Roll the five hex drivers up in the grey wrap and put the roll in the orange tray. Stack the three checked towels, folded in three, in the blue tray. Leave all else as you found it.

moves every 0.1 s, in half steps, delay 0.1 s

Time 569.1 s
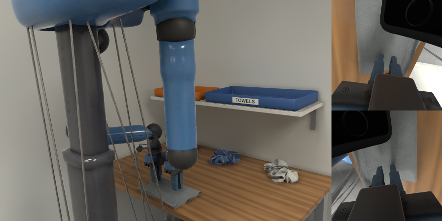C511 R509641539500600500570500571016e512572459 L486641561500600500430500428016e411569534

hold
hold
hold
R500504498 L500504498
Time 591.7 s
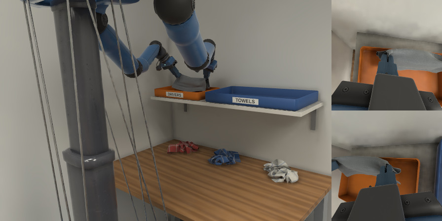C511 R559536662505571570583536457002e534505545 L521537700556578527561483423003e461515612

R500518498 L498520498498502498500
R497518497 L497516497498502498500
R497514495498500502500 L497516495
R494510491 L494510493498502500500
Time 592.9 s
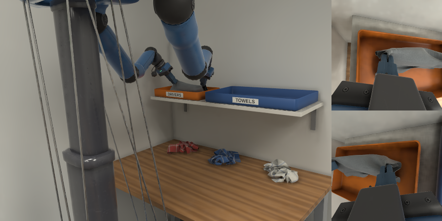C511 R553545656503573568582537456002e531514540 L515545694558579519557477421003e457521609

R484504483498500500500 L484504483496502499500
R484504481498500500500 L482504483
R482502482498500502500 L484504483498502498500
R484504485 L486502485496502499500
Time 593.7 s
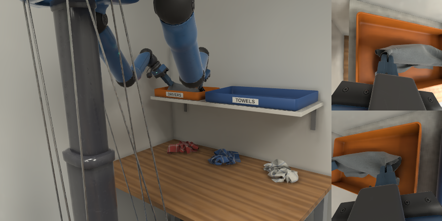C511 R547547650502575567581538455002e528521535 L510547688559579515556473422003e453525606

hold
hold
hold
hold
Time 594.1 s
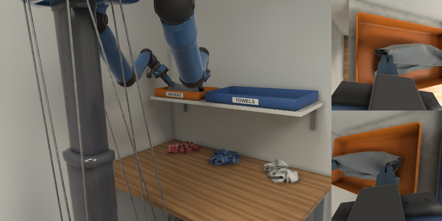C511 R547547650502575566581538455002e528521535 L510547688559579514555473421003e453525606

hold
hold
hold
R503498503 L503498503
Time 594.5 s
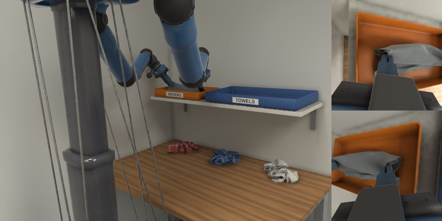C511 R547547650502575566581538455002e528521535 L510547688559579514555473421003e453525606

R508496507 L508496507
R512496510500500502500 L512496510
R513498513500498502500 L513496513
R514498515 L516496515
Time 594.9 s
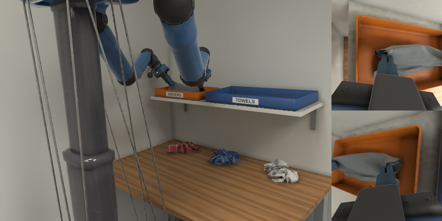C511 R549547651501575567581539455002e529519536 L511547689559579514555473421003e454523608

R516500515 L516500515
R516500515502500502500 L514502515
R515502513 L514502515500500498500
R515504513 L513504513
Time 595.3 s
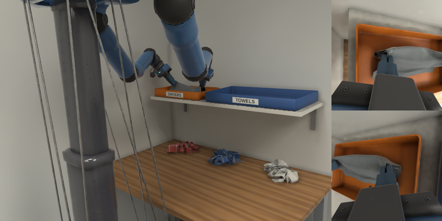C511 R552547655500574567581540456002e531515539 L515547693559579514555473421003e456519610

R514506515500498500500 L513506513
R514508515 L514508515
R513508513500500502500 L514506515498500500500
R513508513 L513508513
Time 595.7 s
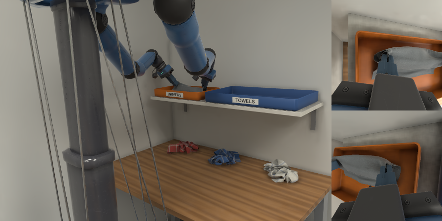C511 R556549659499574567581540457002e534509542 L518549696560579513555472421003e458515613

R513508512500498502500 L513508513
R513510512 L513510512
R513510512500500502500 L510512510
R508508508 L508508508498500500500
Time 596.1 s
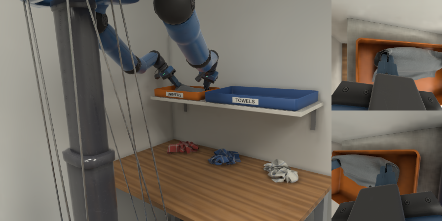C511 R559551662497574568581542458002e537499547 L521551700560579512555471421003e460508617

R505506505 L506506507
R503502503
R502500500
hold
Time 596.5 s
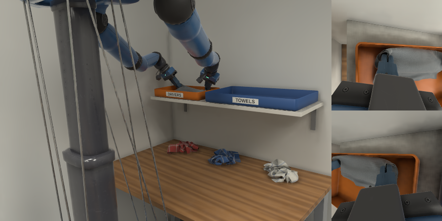C511 R560552663497574568580542458002e538493549 L522553701559580512555471422003e461506618

hold
hold
L502500500
hold
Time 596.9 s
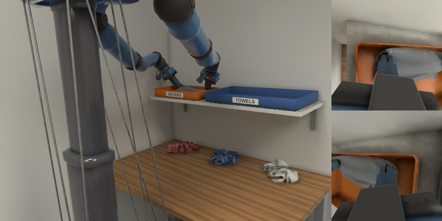C511 R560552663497574568580542458002e538494548 L522553701560580512555471422003e461506618

hold
hold
hold
hold
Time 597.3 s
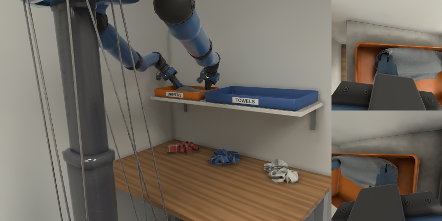C511 R560552663497574568580542458002e538494548 L522553701559580512555471422003e461506618

hold
hold
hold
hold
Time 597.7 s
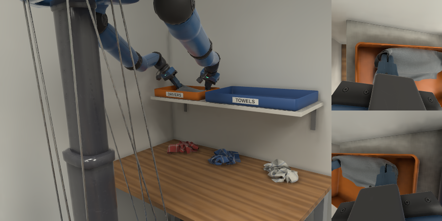C511 R560552663497574568580542458002e538494548 L522553701559580512555471422003e461506618

R500498500
R500492500 L498492498
R498484498 L498484498
R497478497 L497476497502502500500
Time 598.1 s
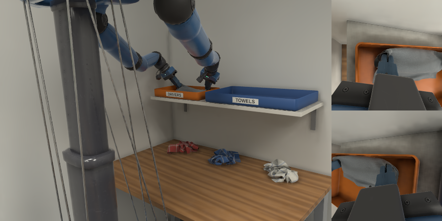C511 R560551663497574567580542458002e538494548 L522552701560579512555471422003e461506618

R495472495502500498500 L497472495
R494474491 L494474493
R492476492500500498500 L492476492502500498500
R490478490500502498500 L490478490
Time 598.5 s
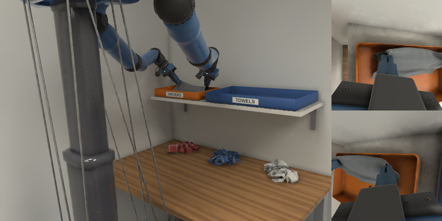C511 R559546662498573568581541458002e536501546 L521546700560579512554471421003e460507617

R487482487 L487482487
R484484481502500498500 L484484481
R481484478501500496500 L479484478502500498500
R478488476 L478486476
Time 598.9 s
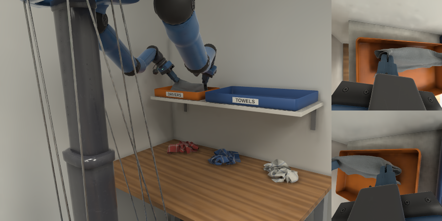C511 R555542658500573568581539457002e533510542 L518542696561578513554471421003e458514614

R476490477 L476492475
R476496475 L476496475
R476500475 L476498475
R476500475 L476500475
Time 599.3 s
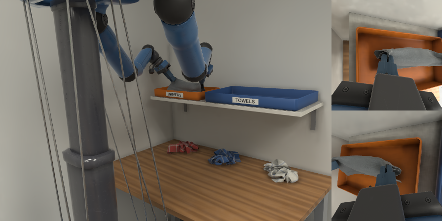C511 R551541653501573568581539457002e531516539 L513541691561578513554471421003e455519611

R476500475 L476502475
R478500476500500498500 L478500476
R481502480 L481500480
R486506485 L486506485
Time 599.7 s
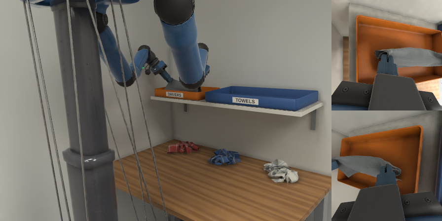C511 R546541648501573568582538457002e528522534 L508541686561578513554471421003e452525607

R492512490498500502500 L492512492
R495516495 L495516495498500502500
R500518498498500502500 L498518498
R505514503497500503500 L505516503497500503500
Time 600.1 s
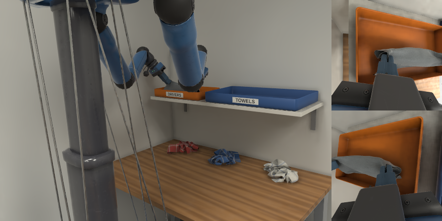C511 R544544646500574567581539456002e527524532 L506545684560579513554471421003e451527605

R508510508497500505500 L510510508497500503500
R513508513497500505500 L513506513497500503500
R518510515497500505500 L516508515497500503500
R516508517499498504500 L516508517497500503500
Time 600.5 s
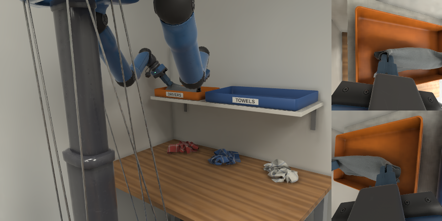C511 R546547649498576565580541456002e528522534 L508547686559580510554470422003e453525607

R514508515 L514508515498500502500
R515508513498500502500 L513508513498500502500
R515508511499500504500 L513508513498498502500
R513508512501498504500 L513506512
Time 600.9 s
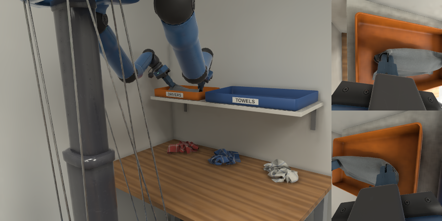C511 R550549653495576565579543456002e532516538 L512550690557582509556470422003e456519611

R513508513500498502500 L513508512498500502500
R513508513498498502500 L513508513
R513508513499500504500 L514508515
R513508513501500504500 L512508516
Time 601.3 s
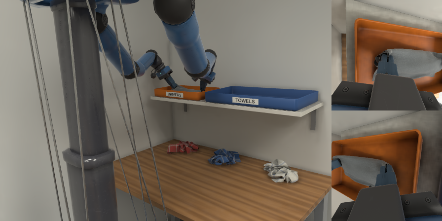C511 R553552656492576564578545457002e534510541 L515552693556583508556470423003e458515613

R513508513 L511508512
R513508512 L513508512
R511506512 L513508512500500502500
R511508512502498502500 L513506512
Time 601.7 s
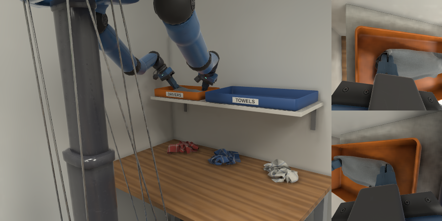C511 R555553658491576565578546457002e536505544 L518554696556583508556470423003e459512615

R513506512 L511508512
R510506510 L508506510
R508502507 L508504507
hold
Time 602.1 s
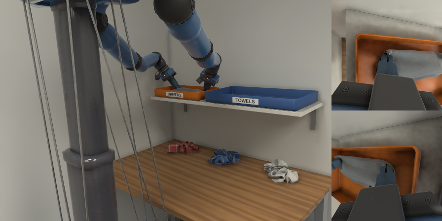C511 R558555661490575565578547458002e538495548 L520555698555583508556470423003e461506618

hold
hold
R500500500
hold
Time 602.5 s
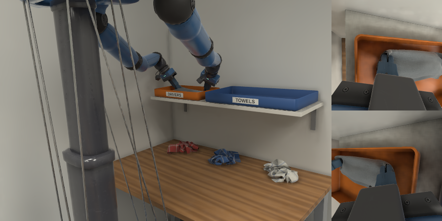C511 R558555661490575565578546458002e539493548 L520555698555583508556470423003e461506618

hold
hold
R500496500500500500512 L500496500498500500511
R500494498 L500494500
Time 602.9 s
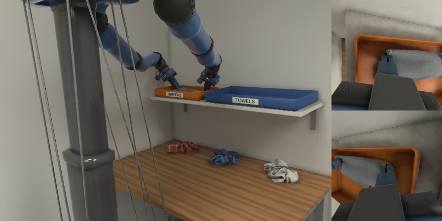C511 R558555661490575565578546458002e539491549 L520555698555583508556470423003e461506618

R500494498 L498494500
R502496498 L498494502
R505492495 L495492503
R506490489 L489488505
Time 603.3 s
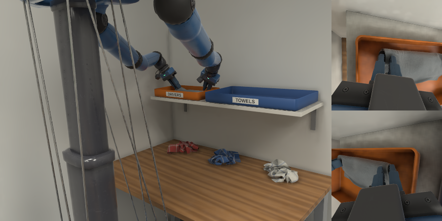C511 R558554661490575565578546458014e539494548 L520554699555583507556470423014e461504619

R507486484 L484484503
R508482482 L484480503
R505476478 L484476500
R503472477 L481468498
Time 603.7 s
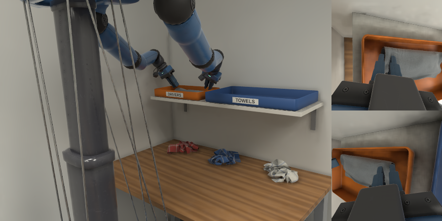C511 R560550656490575565578546458014e539505543 L516549700555583507556470423014e459504619

R494464473 L477460487
R483458469 L474452473
R470454466 L473450461
R464454467 L474450457
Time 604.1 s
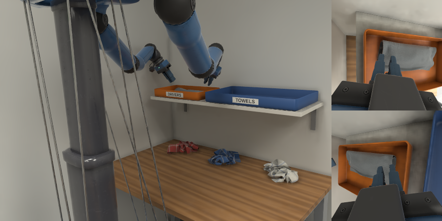C511 R558542651490575565578546458014e538512539 L511541696555583508556470423014e457509617

R469462472 L477460462
R477472478 L481470471
R487486488 L490484484
hold
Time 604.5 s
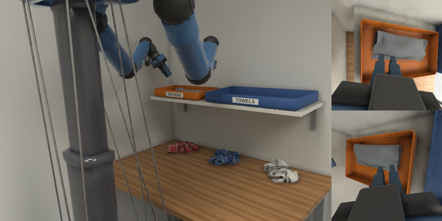C511 R552534645490575565578546458014e534518536 L507533689555583508556470423014e455516614

R500500502
hold
hold
hold
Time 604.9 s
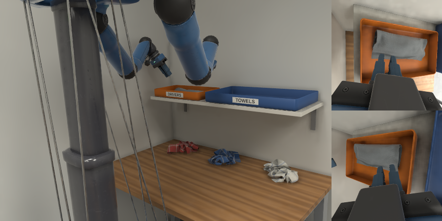C511 R552535645490575565578546458014e534518536 L507533689555583507556470423014e455516614

hold
hold
hold
hold
R500492482501502496503 L510502490503498503510
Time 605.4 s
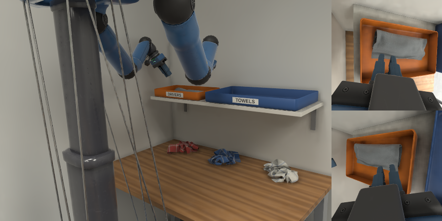C511 R551534645490575565578546458014e534518536 L507533688555583507556470423014e455516614

R501482459502504491509 L522504479504496509528
R505474438504504489500 L532506470503494516500
R508472425503504487515 L539506465504492520540
R509478420503506485500 L540508467507490521540
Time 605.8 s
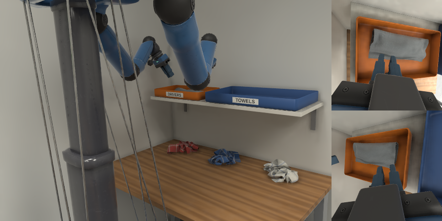C511 R552530635497574567580542457029e532527528 L512535684547588511561477424020e461519609

R509484418502506483503 L537510471506492519539
R507494419501506485500 L534512476503494516500
R507500419499506488500 L533512481501496512517
R506504417497508488500 L533512484500498510500
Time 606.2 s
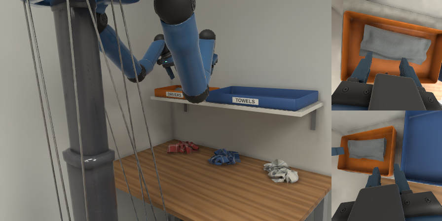C511 R554527617509573568582534454032e529537517 L520537678534592517568489427072e468520605

R508508414497508488505 L533512484502498510507
R508510414497508488500 L531512485503496512500
R510510414497508488500 L528510488501496512506
R512510415498506490500 L523512493500498510500
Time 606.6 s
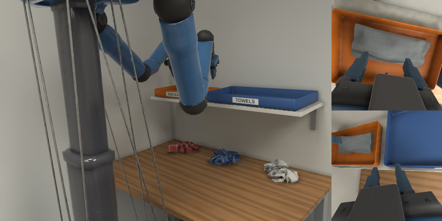C511 R555529601518572567582527449037e526543508 L526540675527595519570494429080e473519603

R513512419498506490503 L518514496502498508500
R516514423496508491500 L510516498501498506500
R517516427494508493500 L504516499499500504500
R518520431494508493500 L502516500498500502500
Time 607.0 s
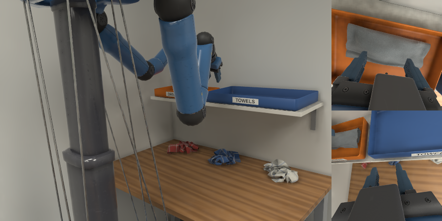C511 R558532580528572564580519444040e522550492 L531543674520596520571500430086e477517602

R518522431494506493500 L502518502500500502503
R522524432495506495500 L502520502
R523526436495506495500 L502520500498500500500
R518522451495506495500 L500518498
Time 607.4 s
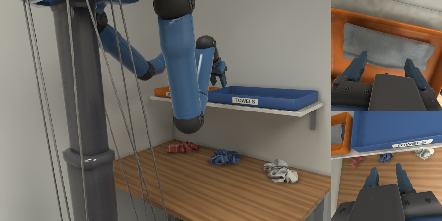C511 R561536567533573560579514440040e519552483 L531547674518596519571501430086e477518602

R513516466 L500512500
R506508482498502498500
hold
hold
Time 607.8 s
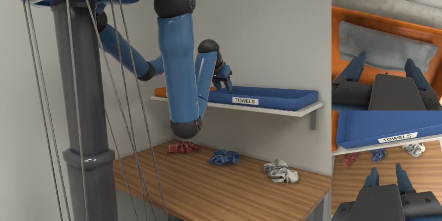C511 R564540558537574557577510437040e516554476 L531550674518597518571500430089e477518601

hold
R500500500
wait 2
R500500500
hold
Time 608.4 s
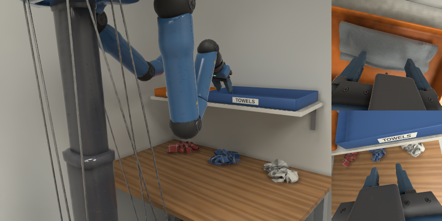C511 R565540559537574557577510437040e516554476 L531550674518597518571500430089e477518601

hold
R500500500
L500502500
L500504498
L500506498
L500506500
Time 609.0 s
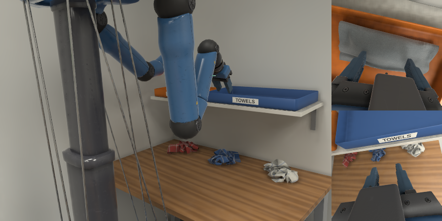C511 R565540559537574557577510437040e516554476 L531551674518597518571500430089e476518601

L500504500
L500504500
L500504500
L500504500
